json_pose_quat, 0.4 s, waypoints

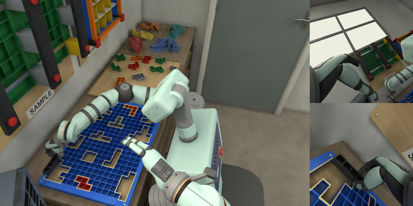R 651 84 77, 0 0 -100, 100 0 0, 19, tips 13 23 104, 17 55 105, 4 55 105. L 197 261 475, 65 -48 -58, -63 8 -77, 81, tips 13 10 103, 18 -89 104, 3 -90 105. Base. Camera 69 606 954, 20 -73 -65, -96 -27 2
{"right": {"position": [0.651, 0.084, 0.077], "rotation": [0.001, -0.708, -0.706, -0.001], "gripper": 0.019, "thumb": [0.013, 0.023, 0.104], "index": [0.017, 0.055, 0.105], "middle": [0.004, 0.055, 0.105]}, "left": {"position": [0.197, 0.261, 0.475], "rotation": [0.139, -0.521, 0.720, -0.436], "gripper": 0.081, "thumb": [0.013, 0.010, 0.103], "index": [0.018, -0.089, 0.104], "middle": [0.003, -0.090, 0.105]}, "base": [0.000, 0.000, 0.000]}

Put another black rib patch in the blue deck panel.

{"right": {"position": [0.651, 0.086, 0.077], "rotation": [0.000, -0.708, -0.707, 0.000], "gripper": 0.005, "thumb": [0.014, 0.038, 0.100], "index": [0.017, 0.045, 0.102], "middle": [0.004, 0.049, 0.103]}, "left": {"position": [0.198, 0.265, 0.475], "rotation": [0.138, -0.522, 0.719, -0.437]}}
